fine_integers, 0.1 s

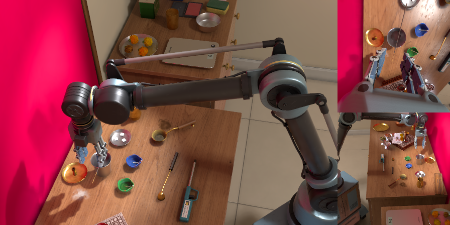R 697 610 935, 0 1 -100, -71 -71 -1, 50. Camera -154 812 2036, 59 -33 -74, -53 -85 -4
69712,61016,93497,-28956,12030,-5,5002

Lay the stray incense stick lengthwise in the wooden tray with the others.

69367,61199,92543,-28889,12001,-86,4003
